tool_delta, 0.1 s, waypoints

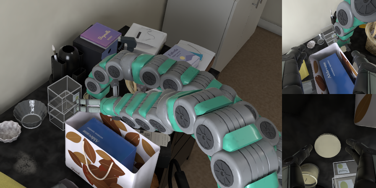R -30 1211 1072, 0 100 0, -69 0 -72, 89, tips 0 -54 146, 12 53 147, -12 53 147. L -20 923 905, -47 61 64, 88 24 42, 122, tips 0 70 145, 12 -69 147, -12 -69 147. Camera 1244, 9 69 72, 99 -13 0

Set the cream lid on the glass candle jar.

R500500510500500502501t500500500i500501500m500501500 L500500500499499500499t500501500i500500500m500500500
